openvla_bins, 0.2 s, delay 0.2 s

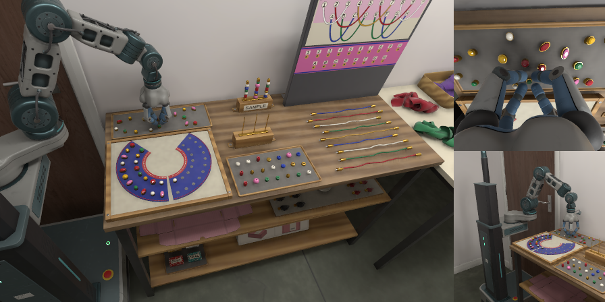R -267 -126 1095, -7 67 74, 85 42 -30, 18, tips 0 -19 158, 18 0 157, 0 18 157, -19 0 157. Base. Camera 787, 7 -67 -74

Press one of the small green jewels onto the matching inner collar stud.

129 140 128 128 127 127 29 128 128 128 128 128 128 128 128 128 128 128 128 128 128 128
